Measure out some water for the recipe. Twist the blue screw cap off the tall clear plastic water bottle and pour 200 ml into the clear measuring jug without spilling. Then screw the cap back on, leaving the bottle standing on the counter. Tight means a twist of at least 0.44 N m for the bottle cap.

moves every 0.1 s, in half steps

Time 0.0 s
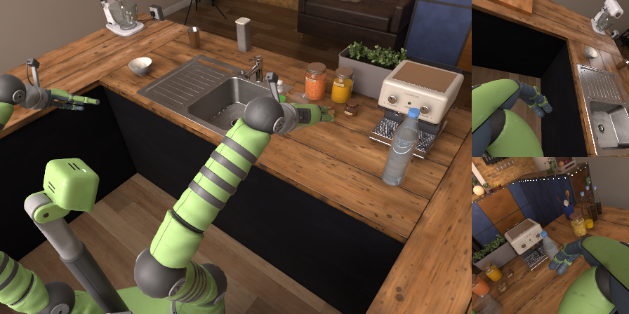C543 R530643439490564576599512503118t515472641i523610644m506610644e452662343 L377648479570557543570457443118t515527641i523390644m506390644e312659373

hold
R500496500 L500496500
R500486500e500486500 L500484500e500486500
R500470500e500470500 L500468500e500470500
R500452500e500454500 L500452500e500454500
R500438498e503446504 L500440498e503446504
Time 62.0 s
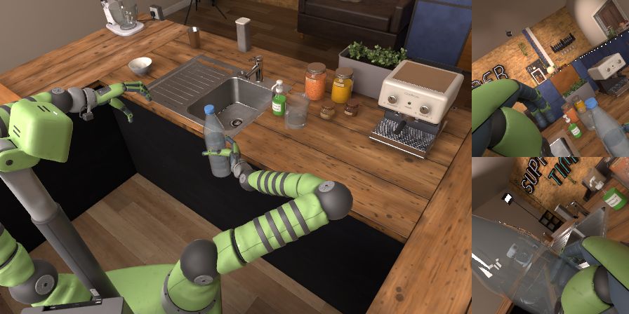C543 R459733516411508544544499590070t506506648i522591644m505592645e553690402 L406671500544583535432556453082t515507643i523410644m506410644e317626388

R634494485502528498500e509488413 L487496476504488487500
R636496485502528498500e505488415
R636496485500528498500e501490422
R634496485500528498500e499490427
R634494485502528498500t507529500e497492433
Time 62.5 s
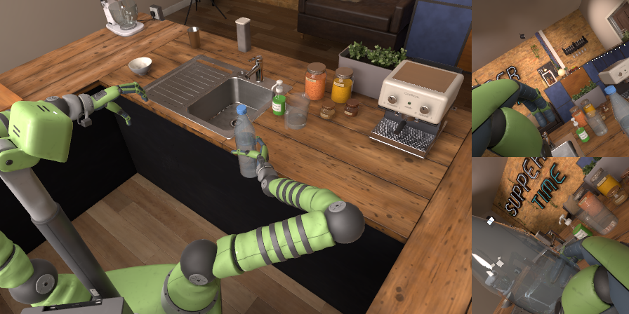C543 R492733514423508563563499578068t505508648i522590644m505592645e555688383 L405670497547579540439562450085t515510644i523409644m506409644e315626383

R633494483502528498500e494492440
R633494483502526498500e494494442
R634494485500526498500e494494450
R634496485500528498500e494496458
R634496487500528498500e493494467
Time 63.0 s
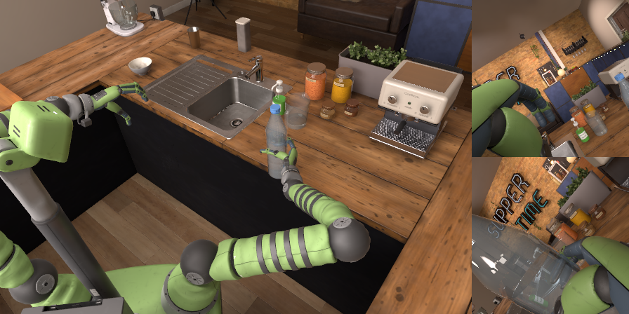C543 R522733512437508577577499564073t506503647i522591644m505592645e554688371 L405670497547579540439561450085t515510644i523409644m506409644e315626383

R632494486500528498500e494494469
R632494486500528498500e494494479
R632494486500528498500e494494483
R634494485501528496500e496494491
R632494488499528496500
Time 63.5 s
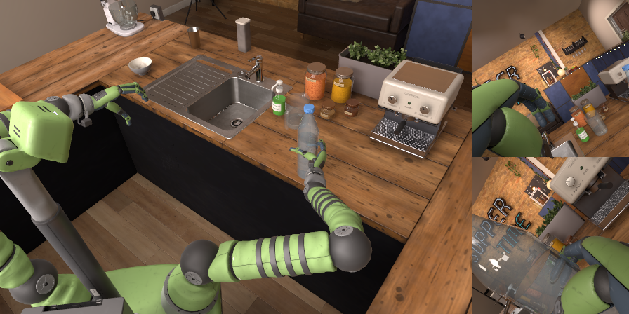C543 R551734510453508588588499547073t506503647i522591644m505592645e554688366 L405670497547579540439561450085t515510644i523409644m506409644e315626383

R632494488499528496500
R632494488500528498500
R632492488500528498500e502500508
R632492488500528498500e501498516
R632492488499528496500e502496522
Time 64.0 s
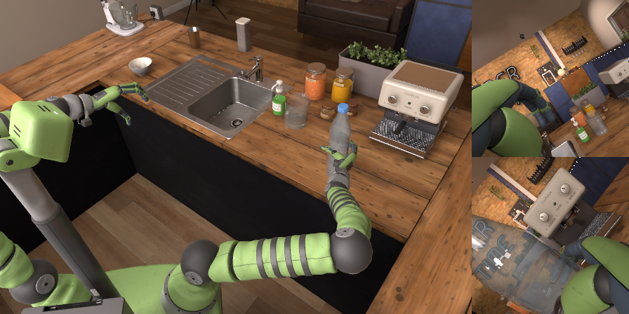C543 R581734509472508596596499528073t506503647i522591644m505592645e554689366 L405670497547579540439561450085t515510644i523409644m506409644e315626383

R632494488500530498500e503500526
R632494488500530498500e506504529
R630494488500528498500e507508533
R628492488499528496500
R624492489499526496500
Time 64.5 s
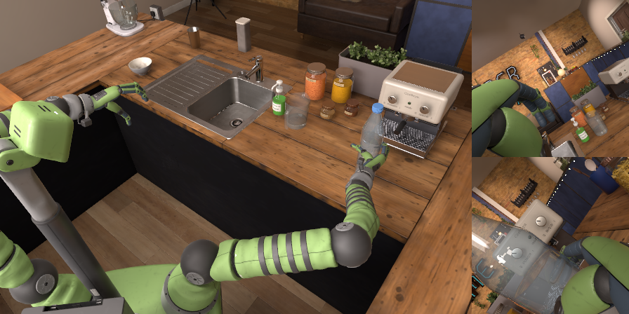C543 R611734507492508599600498508073t506504647i522591644m505592645e556692371 L405670497547579540439561450085t515510644i523409644m506409644e315626383

R616492489498526498500
R604494491498524498500
R594496491498522498500t507533502i499468495e505510544
R576506493500518498500
R556518495500512498500
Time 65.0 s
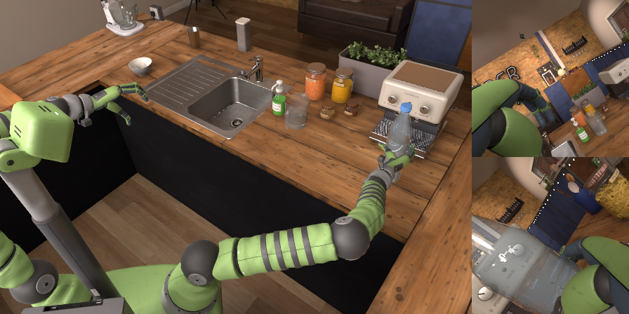C543 R635735506508508599600498492070t507506648i523591644m506592645e557696379 L405670497547579540439561450085t515510644i523409644m506409644e315626383

R532526496498508498500
R515528495
R504518497
hold
R496502499
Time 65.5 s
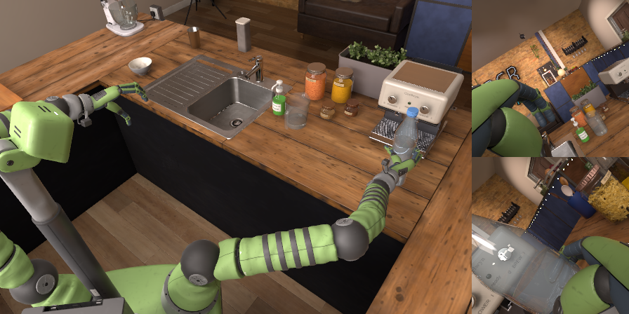C543 R640740505512508599599498488069t509507649i524591644m506592645e559701381 L405670497547579540439561450085t515510644i523409644m506409644e315626383

hold
Rt503531500i497468494
hold
R498494498502500498500
hold
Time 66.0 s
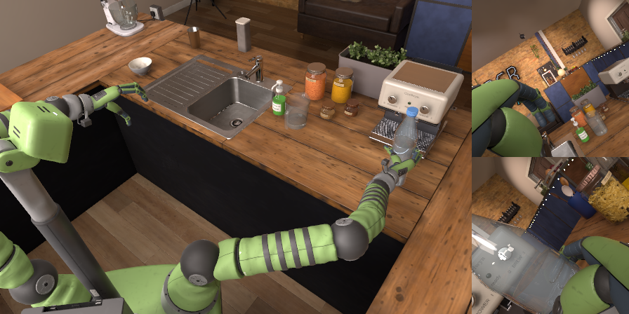C543 R639740505512509599599497488070t509506648i523591644m506592645e559701381 L405670497547579540439561450085t515510644i523409644m506409644e315626383

hold
Rt502532500
R498498498498500502500t501519501i499480498m500489498
Rt501503501i500497500m500498500
Rt501500501i500501500m500501500
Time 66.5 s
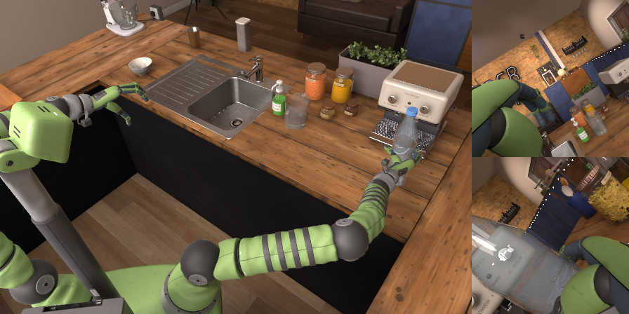C543 R639740505512508599599498488072t508504648i523591644m506592645e559701381 L405670497547579540439561450085t515510644i523409644m506409644e315626383

Rt501500498i500501500m500501500
Rt501499498i499501500m500501500
Rt500500498i499500500m500501500
Rt502493500i499505500m500506499
Rt505484498i500511500m500512498
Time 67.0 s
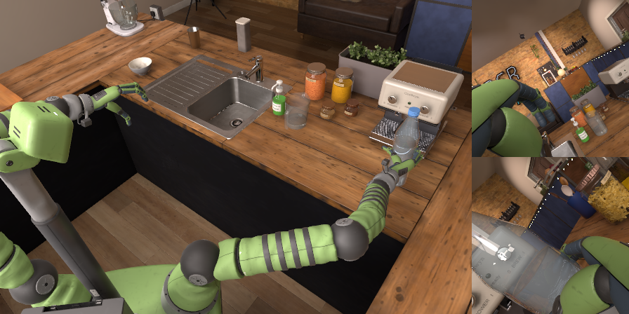C543 R640740505512509599599498489087t509497646i523600644m506599645e559701381 L405670497547579540439561450085t515510644i523409644m506409644e315626383

Rt506472493i500515500m500516498
Rt504479495i500512500m500509500
Rt501490497m500502500
Rt500498500m500498500
Ri500498500m500498500
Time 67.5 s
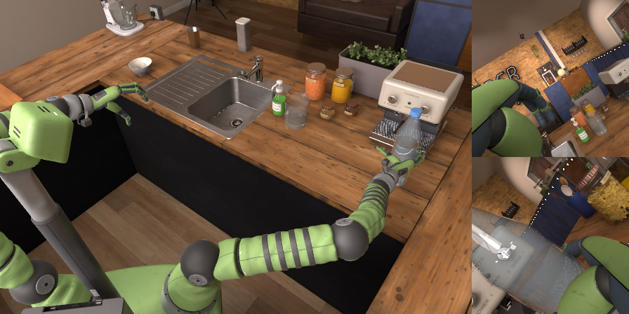C543 R640740505512509599599498488118t515473641i523617643m506612644e559701381 L405670497547579540439561450085t515510644i523409644m506409644e315626383

Ri500496500
Ri500495501
Ri500495501
hold
Ri500496501
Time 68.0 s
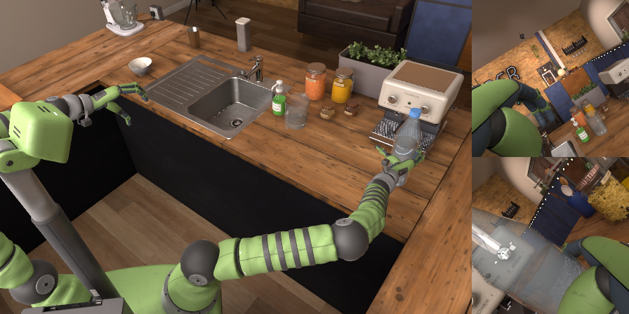C543 R640740505512509599599498488118t515473641i523612643m506611644e559701381 L405670497547579540439561450085t515510644i523409644m506409644e315626383

hold
Ri500497501
hold
hold
Ri500498500
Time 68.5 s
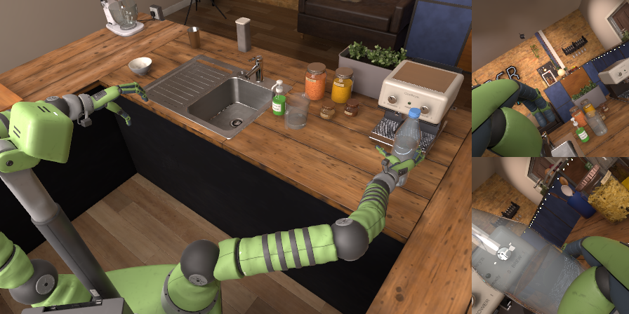C543 R640740505512509599599498488118t515473641i523610644m506611644e559701381 L405670497547579540439561450085t515510644i523409644m506409644e315626383

hold
hold
hold
R501496494
R509496484
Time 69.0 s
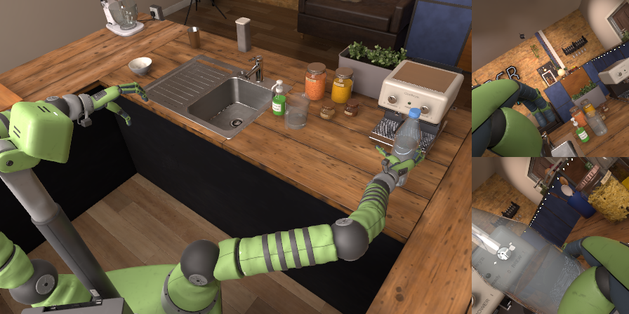C543 R640740505512509599599498489118t515472641i523610644m506611644e559701381 L405670497547579540439561450085t515510644i523409644m506409644e315626383

R514496467
R512490447500502500500
R503484426i500500501
R494474411i500501500e485464427
R489468404e482462420
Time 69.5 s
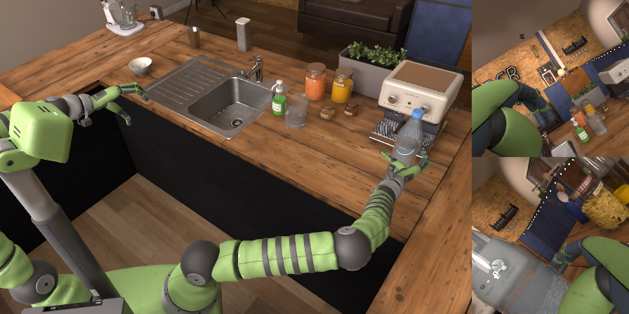C543 R641739494513509599599498488118t515472641i523609644m506611644e558699372 L405670497547579540439561450085t515510644i523409644m506409644e315626383

R487460407e476454423
R485456415i500501500
R485458426
R485460436
R487464446
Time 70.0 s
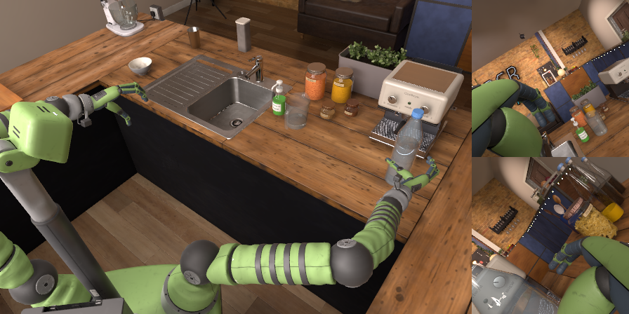C543 R639731477513509599599498487118t515472641i523611644m506611644e553690357 L405670497547579540439561450085t515510644i523409644m506409644e315626383

R490472459
R493482475
hold
hold
hold
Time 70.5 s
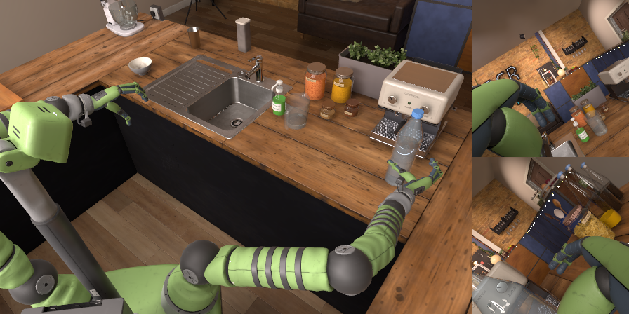C543 R638727471512509599599498488118t515472641i523611644m506611644e550687352 L405670497547579540439561450085t515510644i523409644m506409644e315626383

hold
hold
hold
hold
hold
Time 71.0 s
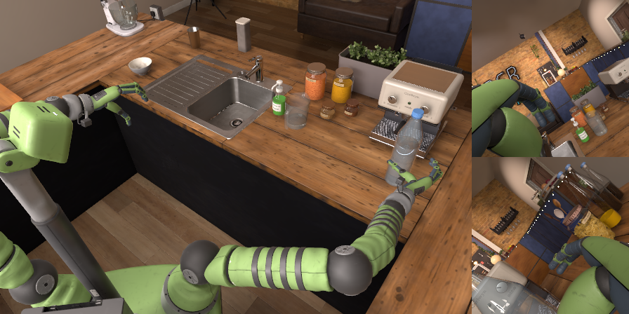C543 R638727471512509599599498488118t515472641i523611644m506611644e550688352 L405670497547579540439561450085t515510644i523409644m506409644e315626383

hold
hold
hold
hold
hold
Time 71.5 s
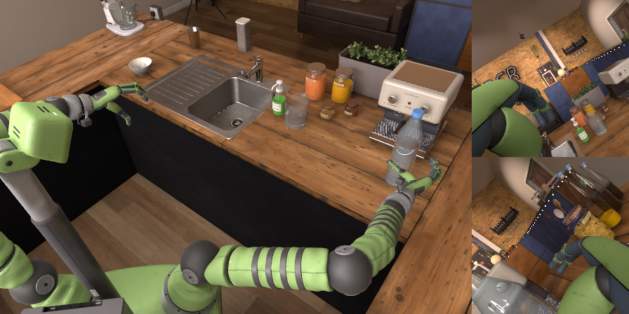C543 R638727471512509599599498488118t515472641i523611644m506611644e550688352 L405670497547579540439561450085t515510644i523409644m506409644e315626383

hold
hold
